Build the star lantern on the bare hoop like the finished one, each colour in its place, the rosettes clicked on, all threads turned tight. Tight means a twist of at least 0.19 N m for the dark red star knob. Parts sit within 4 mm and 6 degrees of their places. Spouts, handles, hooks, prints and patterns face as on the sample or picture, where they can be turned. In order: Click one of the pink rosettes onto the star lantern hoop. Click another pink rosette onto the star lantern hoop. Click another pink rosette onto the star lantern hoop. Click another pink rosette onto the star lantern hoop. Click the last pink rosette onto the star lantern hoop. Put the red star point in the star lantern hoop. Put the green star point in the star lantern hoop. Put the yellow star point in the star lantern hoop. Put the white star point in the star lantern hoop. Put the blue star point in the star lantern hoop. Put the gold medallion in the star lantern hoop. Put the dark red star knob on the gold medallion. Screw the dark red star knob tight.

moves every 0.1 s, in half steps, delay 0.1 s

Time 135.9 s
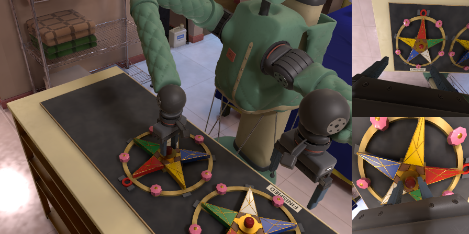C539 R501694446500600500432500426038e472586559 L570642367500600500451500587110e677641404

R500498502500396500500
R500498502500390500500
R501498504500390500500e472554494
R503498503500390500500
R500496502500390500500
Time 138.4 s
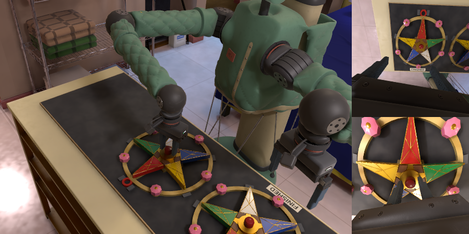C539 R501694446500600500414500550038e450631562 L570642368500600500451500587110e677641404

R501496504500398500500
R501496504500434500500
R500496502500476500500
hold
R500498502500500500483
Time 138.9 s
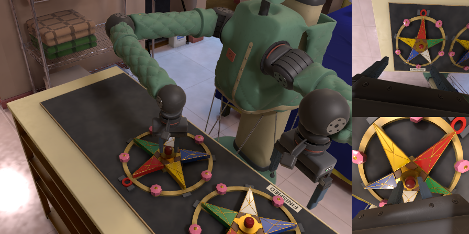C539 R501694446500600500400500493038e450635562 L570642368500600500451500587110e677641404

hold
hold
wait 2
R501496504498502500491
hold
R501496504500500500500
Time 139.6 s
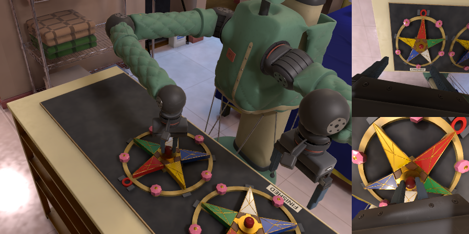C539 R501694446500600500400500493027e449635562 L570642367500600500451500587110e677641404

hold
hold
R500498502500516500500
R500498502500536500500
R500498502500566500500e508492490
R500498502500592500500
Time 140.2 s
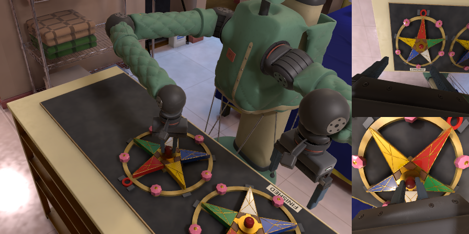C539 R501694446500600500400500505027e450634562 L570642368500600500451500587110e677641404

R500498502500604500500
R500498502500604500500
R500498502500606500500
R500498502500604500500
R500498502500608500500e511484487
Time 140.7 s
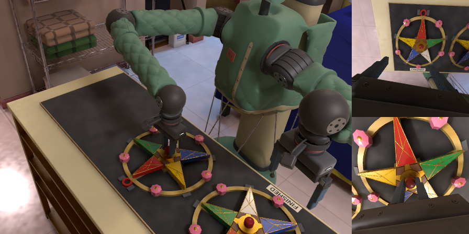C539 R501694446500600500442500582027e450630562 L570642368500600500451500587110e677641404

R500498502500606500500
R501498504500608500500
R501498504500608500500
R501498504500606500500e513482487
R500498502500604500500
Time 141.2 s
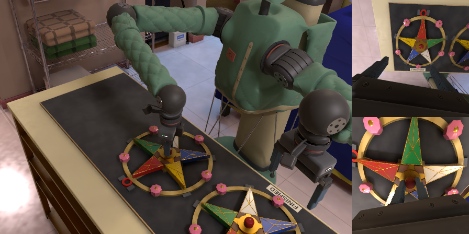C539 R501694446500600500536500593027e452624562 L570642367500600500451500587110e677641404

R500498502500608500500
R500498502500608500500
R501498504500606500500e517476486
R501498504500606500500
R501496504500608500500
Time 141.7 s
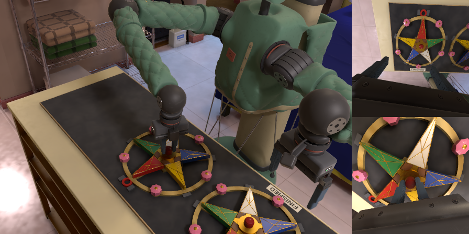C539 R501694446500600500597500524027e454616562 L570642368500600500451500587110e677641404

R500496502500608500500
R500496502500604500500e521474485
R500496502500604500500
R501496504500604500500
R501496504500606500500
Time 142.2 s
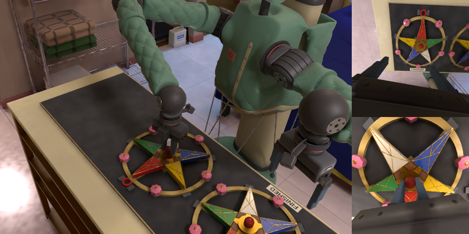C539 R501694446500600500575500434027e458607561 L570642368500600500451500587110e677641404

R501496504500608500500
R501496504500608500500e530466480
R500496502500608500500
R500496502500606500500
R500496502500606500500
